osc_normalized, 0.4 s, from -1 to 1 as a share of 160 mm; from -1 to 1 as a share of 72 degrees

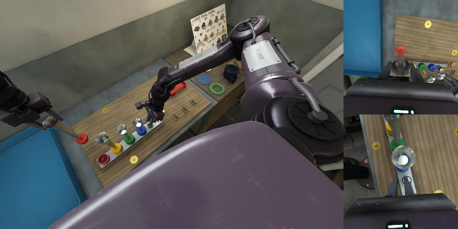R 440 -109 127, 3 40 -92, 100 -2 2, 16. L 544 222 314, -1 0 -100, 15 -99 0, 49. Camera 114 -36 752, 41 -28 -87, -55 -83 0

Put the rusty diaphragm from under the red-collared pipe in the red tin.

[-0.341, 0.166, 0.124, 0.036, -0.032, -0.223, 0.70, -0.003, -0.004, 0.002, 0.000, 0.000, 0.000, 0.29]
